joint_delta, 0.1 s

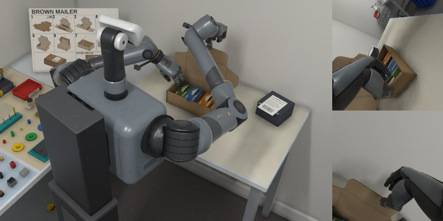R joints 69 12 -47 81 22 -77 56, 683 125 1098, 24 13 -96, 95 18 26, 32, tips 17 23 124, 26 71 125, 6 70 125, -13 40 67. L joints 14 55 -17 115 71 -61 -55, 569 236 895, 42 8 -91, -18 98 0, 29, tips 17 -24 124, 26 -70 124, 6 -70 125, -13 -40 66. Torso joints 649. Base. Camera -531 -719 2035, 55 50 -67, 69 -73 2

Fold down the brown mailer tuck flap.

R477499487503483516508498t500501500i500498500m500499500r500500501 L489490486488488517487500t500500500i500500500m500500500r500500500 B500500500
